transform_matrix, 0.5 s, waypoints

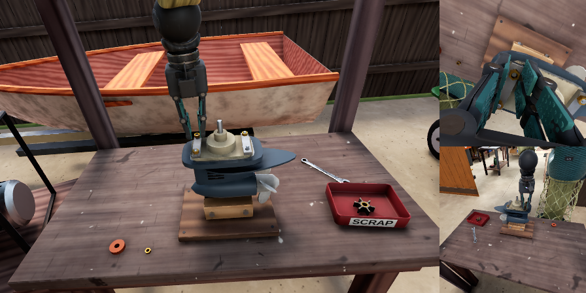R 715 -153 270, 0 -1 -100, 33 -94 1, 19. Base. Camera 236 -330 553, 80 20 -56, 20 -98 -7
matrix: 0.943 0.332 0.003 0.715 0.332 -0.943 -0.005 -0.153 0.001 0.006 -1.000 0.270; gripper: 0.019
base: 0.000 0.000 0.000

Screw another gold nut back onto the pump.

matrix: 0.122 0.992 0.005 0.715 0.993 -0.122 -0.002 -0.153 -0.001 0.005 -1.000 0.270
base: 0.000 0.000 0.001
